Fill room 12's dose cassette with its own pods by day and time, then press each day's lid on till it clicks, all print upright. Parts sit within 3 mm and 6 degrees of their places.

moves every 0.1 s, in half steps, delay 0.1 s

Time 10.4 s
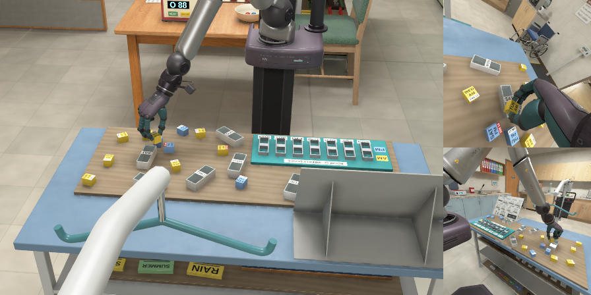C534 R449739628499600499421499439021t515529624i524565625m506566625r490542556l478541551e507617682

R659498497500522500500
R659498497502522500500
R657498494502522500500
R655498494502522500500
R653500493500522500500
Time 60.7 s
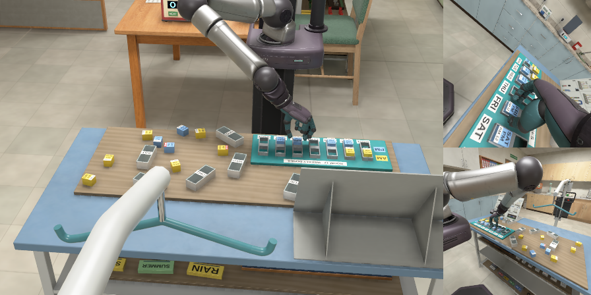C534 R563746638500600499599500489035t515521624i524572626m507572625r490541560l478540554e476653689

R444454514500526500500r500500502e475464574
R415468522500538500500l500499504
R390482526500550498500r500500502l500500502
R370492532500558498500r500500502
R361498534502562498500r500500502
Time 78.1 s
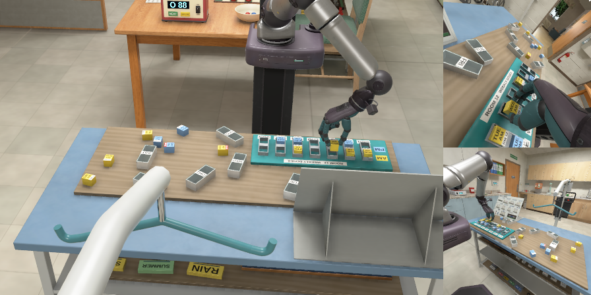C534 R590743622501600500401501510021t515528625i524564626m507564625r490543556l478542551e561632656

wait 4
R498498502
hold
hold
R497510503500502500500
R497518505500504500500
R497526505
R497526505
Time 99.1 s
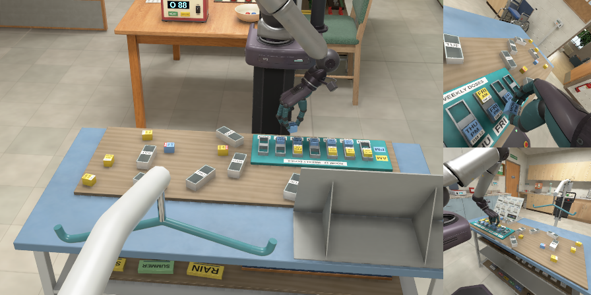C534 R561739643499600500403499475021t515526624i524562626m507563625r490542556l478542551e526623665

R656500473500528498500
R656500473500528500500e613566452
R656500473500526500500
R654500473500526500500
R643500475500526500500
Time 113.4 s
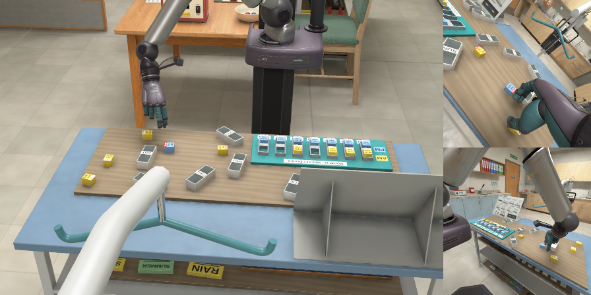C534 R445742653501600500519500402038t515520624i524573625m507573625r490541566l479540559e485621705

R459520507500518502500e484524500
R483518504
R495514503
R502510502
hold
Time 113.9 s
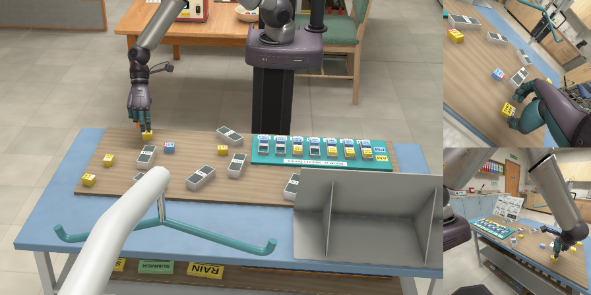C534 R435746655500600500505500400038t515520624i524573625m507573625r490541566l479540559e482627705

hold
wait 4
R504496501
hold
hold
hold
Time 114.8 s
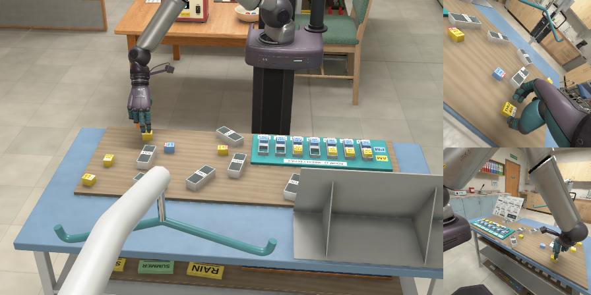C534 R436747655500600500505500400038t515520624i524573625m507573625r490541566l479540559e481627705

hold
R502520500
R502538500498500500500t500504500i500495500m500496500
R502542500
R502530500t500504500i500495500m500496500
Rt500504500i500495500m500496500
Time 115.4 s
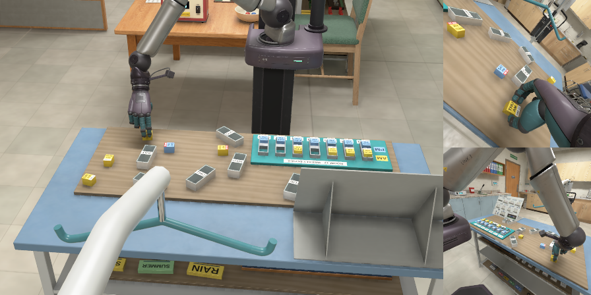C534 R436752654500600500505500400031t515523624i524569625m507570625r490541566l479540559e479630705

Ri500495500m500496500
Rt500503500i500495500m500496500
Rt500504500i500494500m500496500
Rt500499500i499500500m500496500
R502496502t500503499i499498499m500499499
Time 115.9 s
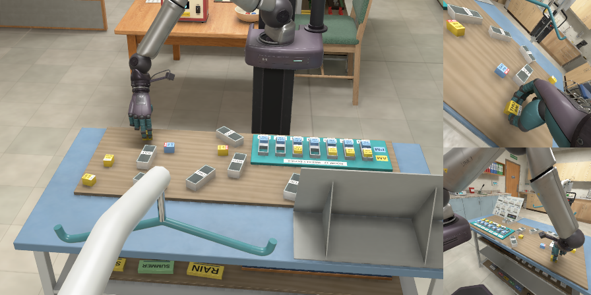C534 R436753654500600500505500400023t515526625i524563626m507565625r490541566l479540559e478632705

R502486502t501509498i499496498m500498499r500500498l500500499
R502470502t501514497i499493498m500497498r500500497l500500497
R508454500500502500500m499496498
R519442498500504500500t501513497i499493498m499495498r500500497
R539438492500512500500r500500497l501501498
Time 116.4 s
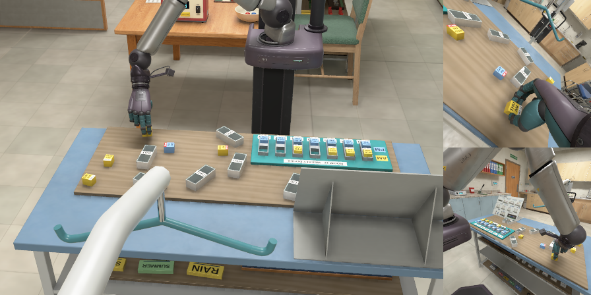C534 R436749654500600500504500400022t515527624i524563625m506564625r490541563l479540557e480629706

R560440487500520500500l501501498
R593454480500532500500r500500497l501501498e558426507
R614472476500540500500l500500498e554432516
R609486479500536500500
R589496487502530498500r500501497l500500498
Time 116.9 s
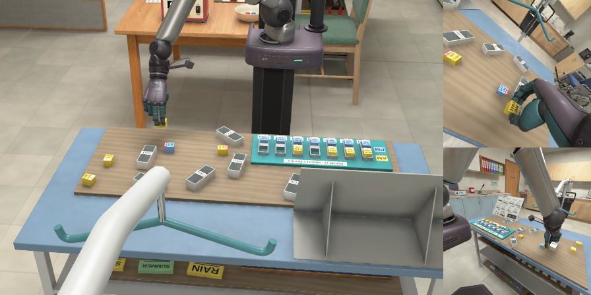C534 R452739650500600499485499401021t515527624i524563625m506564625r490541559l479541553e490615707

R568498491500524498500
R559498491500520498500
R559500491500518500500r499501499l500501499
R566500490502520500500
R575500486500524500500
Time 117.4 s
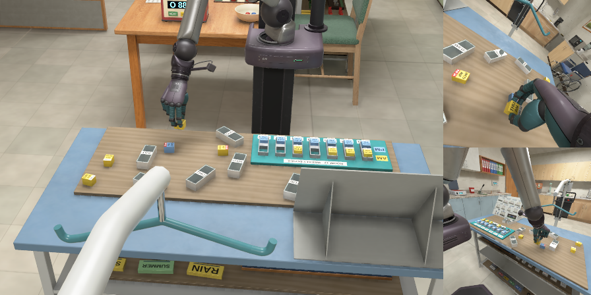C534 R466739648500600499469500405021t515527624i524563625m506564625r490542557l478541551e493610712

R580498483500528500500
R582496483500532500500
R577496485500530502500
R571496487500528502500
R566498488500524500500
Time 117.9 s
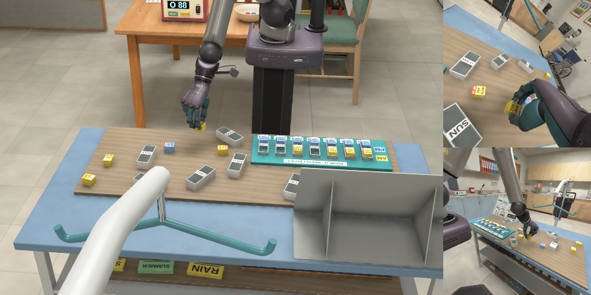C534 R483739644500600500451500413021t515527624i524563625m506564625r490542556l478542551e513605692

R562498489500524500500
R562500489500522500500
R564500488500522500500
R569498487500524500500
R571496485500524500500
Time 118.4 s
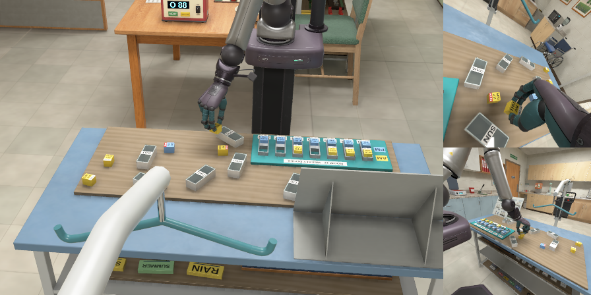C534 R496739642501600500437500423021t515527624i524563625m506564625r490542556l478542551e537605679

R573496486500524502500
R580498483502528502500
R595498478500534502500
R612498474500540500500
R631498472500546500500
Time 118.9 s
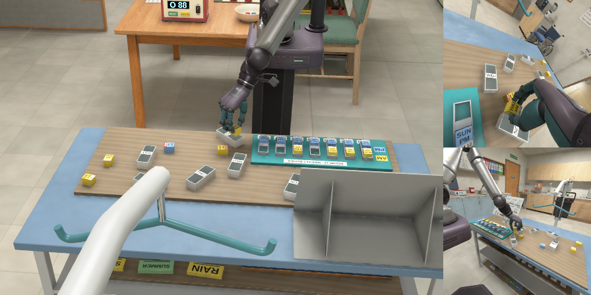C534 R513739638500600500422500438021t515527624i524563625m506564625r490542556l478542551e574613674

R644498469500550500500
R653498469500554502500
R657498468500554502500
R656498470500556500500
R655498469500556500500
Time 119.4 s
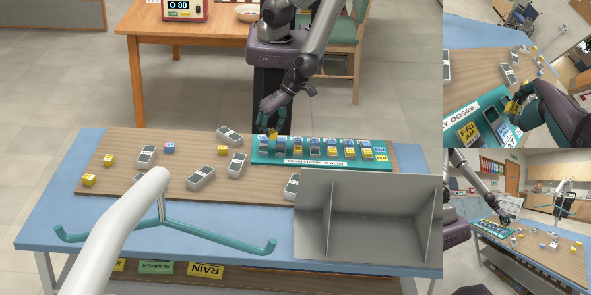C534 R544739631500600500405500470021t515527624i524563625m506564625r490542556l478542551e599617686

R646500471500552500500e486504480
R633502474500548498500e479512465
R607508479500538498500e480518461
R577514485500528498500e488522462
R544518494500518498500e491520469
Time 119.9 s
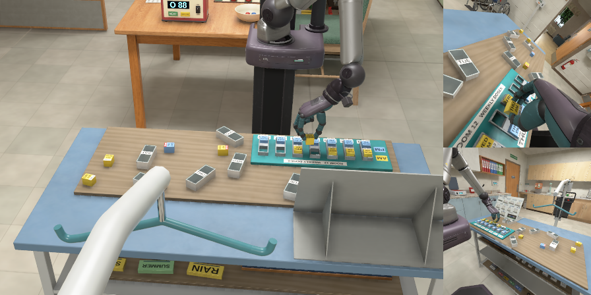C534 R572739625500600500400500504021t515527624i524563625m506564625r490542556l478542551e598619684

R519518498e489514475
R506516501e488508481
R498512502e487506485
Re490502490
hold
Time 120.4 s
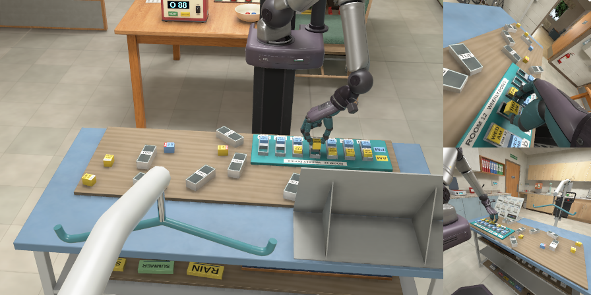C534 R576743624500600500401500510021t515527624i524563625m506564625r490542556l478542551e596622679

hold
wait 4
R495498503
hold
hold
hold
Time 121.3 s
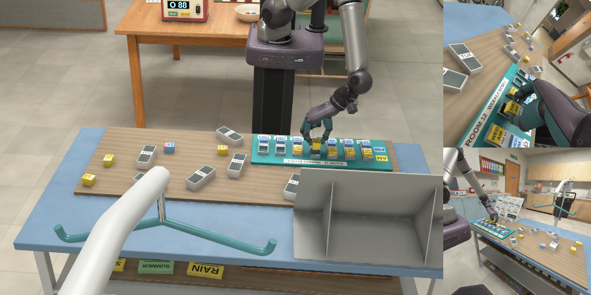C534 R576743624500600500400500510021t515527624i524563625m506564625r490542556l478542551e595622678

R498500502
hold
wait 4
R498506500498504502500
R498516498498508502500e496514483
R498522498e493518478
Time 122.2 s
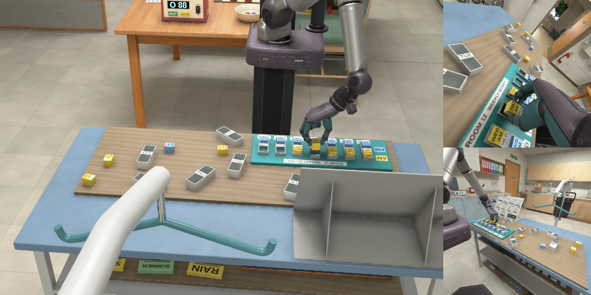C534 R576744624500600499401500511021t515527624i524563625m506564625r490542556l478542551e595622678

R498524498e489516477
R498526502e490516479
R500526502e492516482
R500518502
hold
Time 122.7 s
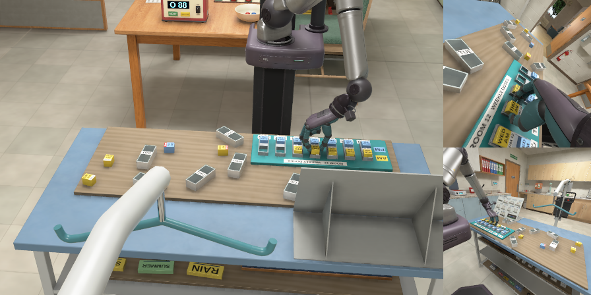C534 R576750623500600499401500513021t515527624i524563625m506564625r490542556l478542551e594625674

hold
hold
Rt500510498i499495499m500497500r500501499
R498500502t500503500i500498500m500499500r500501500e490498492
Rt500499500i500501500m500501500r500499500e484498490
R498496502t501497500i500503500m500503500r500499500
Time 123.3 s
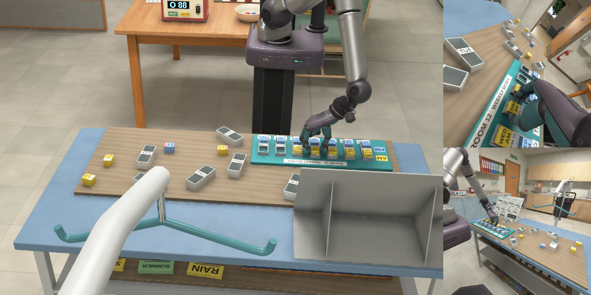C534 R576750623500600499401500513022t514527624i524564626m506565625r490543556l478542551e593626673

R500486502t501495500i500505500m500505500e480488496
R497472503t501499500i500503500m500501500r500499502l500499501e475480501
R493460503t500496500i500507500m500505500r500499504e463470502
R484452500l501498505e452464502
R463450500r500500506l501499504e437460498
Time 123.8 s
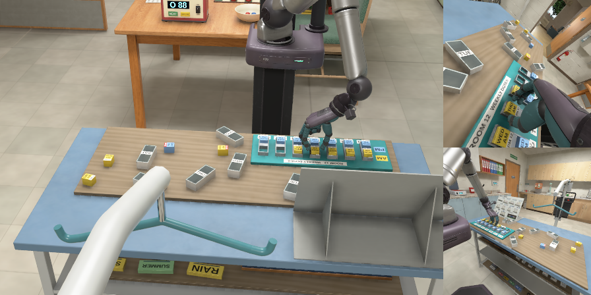C534 R575747623500600499401500513031t515523624i524569626m506569625r490541558l478541552e588623672

R439454499m500502500e433460499
R406466497r500500504l500500502e434466500
R382482496e439474499
R362492496r500500502l500500502e440482493
R350496493e439488490
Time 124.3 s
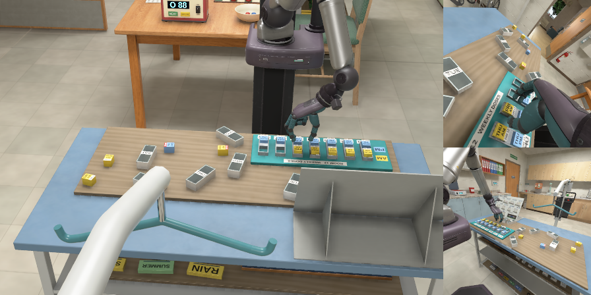C534 R562739623500600499401500513038t515520624i524573626m506573625r490540565l478540557e575615672

R344498494l500500502e439492488
R344500494e437496488
R344498494500502500500e435500487
R343500496e432504485
R343500496e430508484
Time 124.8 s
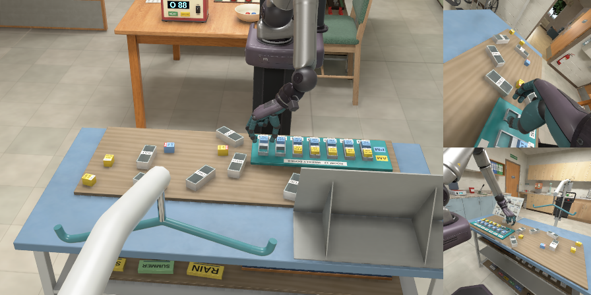C534 R530739621500600499401500514038t515520624i524574626m506573625r490540566l478539559e562614669

R343500496500500500500e428512484
R344498494e425514485
R344498494e421518486
R342498493e417522487
R344500494e414526491
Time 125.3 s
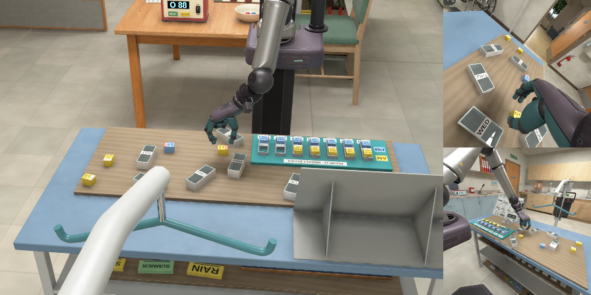C534 R497739619500600500401500514038t515520624i524574626m506573625r490540566l478540559e546616666

R344500494e412530492
R346500494e409536496
R344502494e406542497
R346508494500500500500e404550499
R353514496e408556500
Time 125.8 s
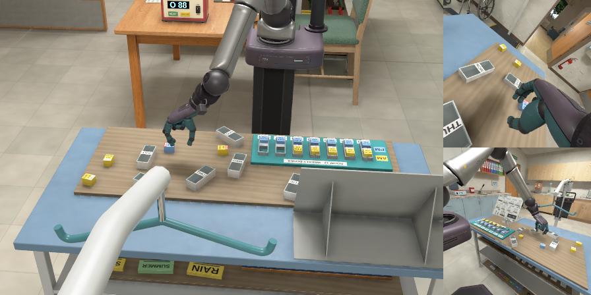C534 R464739617501600500401501514038t515520624i524574626m506573625r490540566l478540559e527622665

R367518497
R396522497
R426520500
R459514499
R482506500
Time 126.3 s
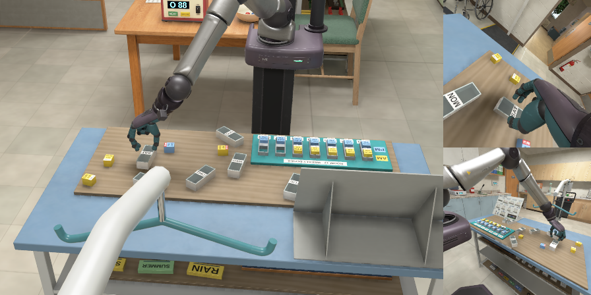C534 R438743616501600500401501514038t515520624i524574626m506573625r490540566l478540559e510633665

hold
hold
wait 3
R506498501
hold
hold
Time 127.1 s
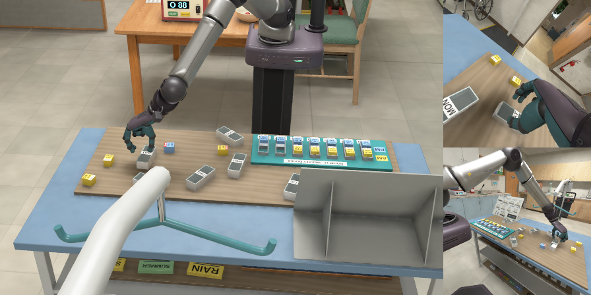C534 R436744615501600500401501514038t515520624i524574626m506573625r490540566l478540559e508635665

hold
hold
B500496500
B500484500
B500468500
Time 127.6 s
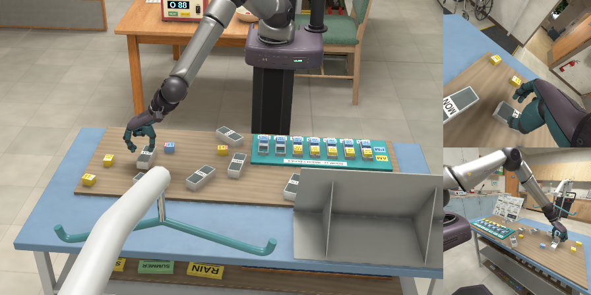C534 R436744615500600500401500514038t515520624i524574626m506573625r490540566l478540559e508635665

B500455501
B500449501
B500451501
B500460500
B500475500
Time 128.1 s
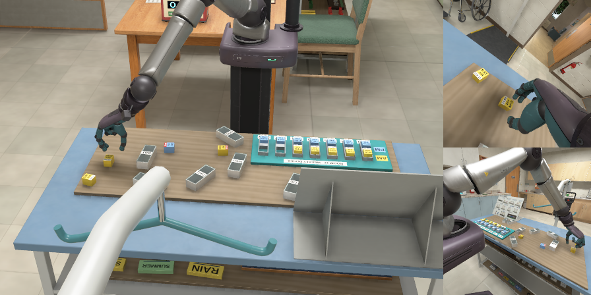C534 R411744618501600500401501514038t515520624i524574626m506573625r490540566l478540559e486635668

hold
hold
hold
hold
hold
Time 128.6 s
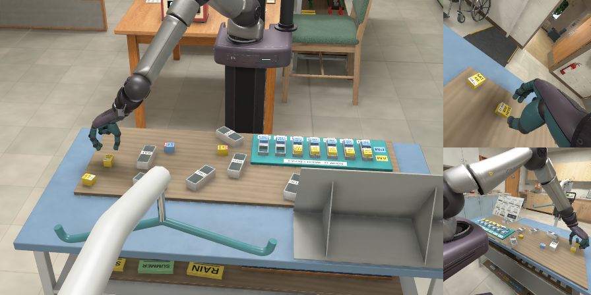C534 R408744618500600500401500514038t515520624i524574626m506573625r490540566l478540559e480634669

hold
hold
hold
R506506493500498500500
R509512486500496502500
R510514484
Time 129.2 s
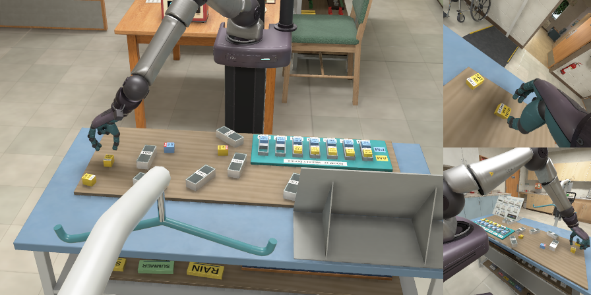C534 R408744618501600500401501514038t515520624i524574626m506573625r490540566l478540559e480635669

R506510491
R500506498
hold
hold
R502498502
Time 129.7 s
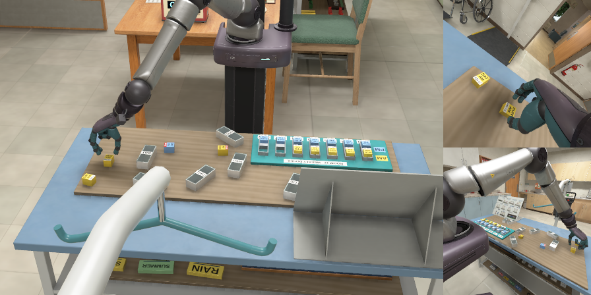C534 R409747616500600500401500512038t515520624i524574626m506573625r490540566l478540559e480637667

hold
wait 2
R502518502
R502538502t500505500i500494500m500495500
R502542502502502498500
R500530500t500505500i500494500m500495500
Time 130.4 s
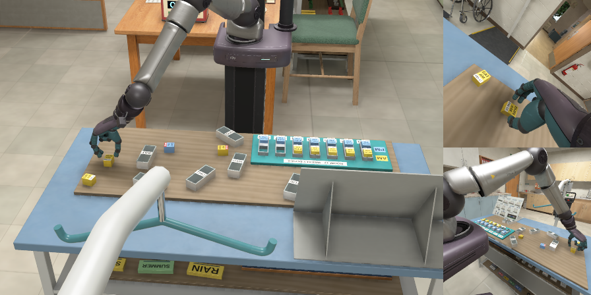C534 R409751616500600500401500512033t515522624i524571626m506571625r490540566l478540559e480639666

R500512500500500500500t500505500i500493500m500495500
Rt500504500i500493500m500495500
Rt500504500i500493500m500495500
Rt500502500i500497499m500499500
Rt501507498i499496498m500498499r500500499
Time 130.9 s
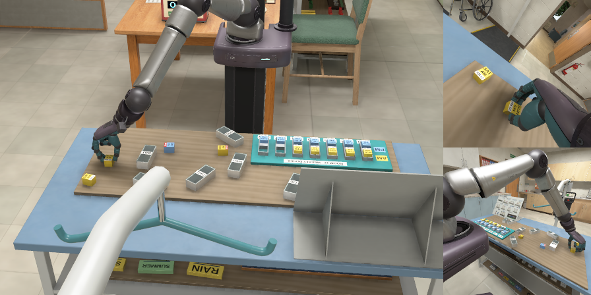C534 R409753616500600500401500512023t515526625i524563627m506565626r490540566l478540559e479642665

R502498502t501513497i499494498m500496498r500500497l501500498
R502486502t502515496i499493498m500495498
R502470502m500495498r500500497l501501497
R506454501500496500500i498491497m500494497r500500497
R514444503500492500500m500494498l501500498e515456516
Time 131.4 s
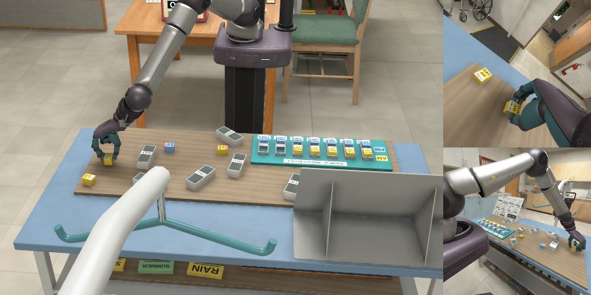C534 R409751616500600500401500512021t515528624i524563626m506565625r490540562l479540557e479640666

R530438505500480500500r500500497l500500498e526440520
R550440505500466500500
R574452506500446500500i499492498r500501497l500500498
R596470509500430500500
R614486511500418500500r500501498l500501498
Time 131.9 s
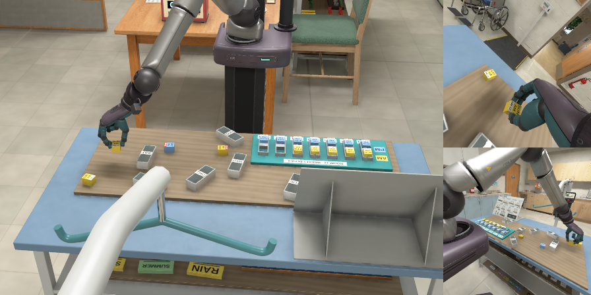C534 R418739617500600500401500489021t515527624i524563626m507564625r490541559l479540554e485627671

R626494512500412498500e578446509
R632500513500408498500e607464487
R632500515500408498500r500501499l500501499e630486470
R632500515500406498500e623498470
R632498515498406498500
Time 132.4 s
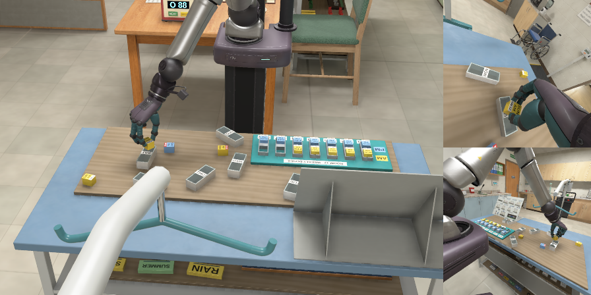C534 R444739619499600501427500431021t515527624i524563626m507564625r490542557l478542552e503617671

R630498515498408498500
R628496514498408498500
R628498512498408498500
R626498512498406498500
R628500512498406498500
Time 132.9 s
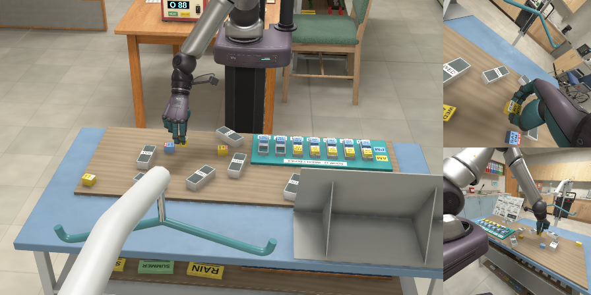C534 R471738622500600501486500401021t515527624i524563626m507564625r490542556l478542551e518616670

R628500512500406498500
R628498512500406498500
R629498510500406498500
R629498510500406498500
R629498510500408498500
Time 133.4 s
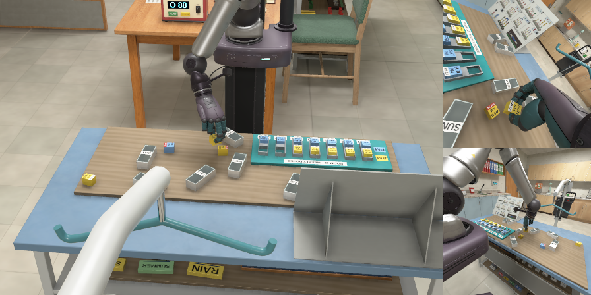C534 R498738624499600501552501414021t515527624i524563626m507564625r490542556l478542551e522614672

R626498512500408498500e536508496
R626498512498408498500e543510493
R618502512500412498500
R608504512500422498500
R584510509500438498500
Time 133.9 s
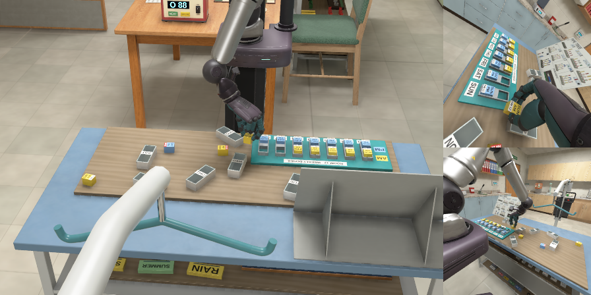C534 R524738626500600500594500465021t515527624i524563626m507564625r490542556l478542551e529615671

R560516507500456498500
R534518504500474500500
R516518504500488500500
R503514503
R500510502
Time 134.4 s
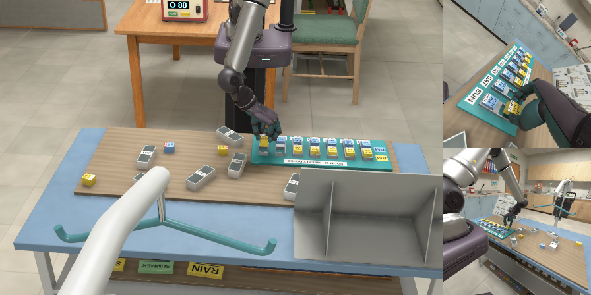C534 R535742627500600501599500490021t515527624i524563626m507564625r490542556l478542551e534618669

hold
hold
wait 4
R495500503
hold
hold
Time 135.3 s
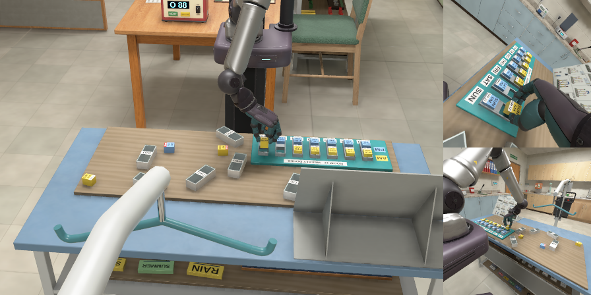C534 R535743627500600501599500490021t515527624i524563626m507564625r490542556l478542551e533619668

R498498502
hold
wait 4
R499508506498506500500
R498516508498510500500e501510494
R498524508t503514497m499494498r499501499
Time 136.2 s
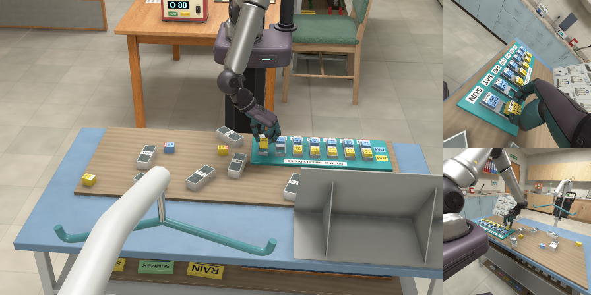C534 R534744628500600500599500488021t515527624i524563626m507564625r490542556l478542551e533619668

R499526504
R500526502
R498524502
R498518502
hold
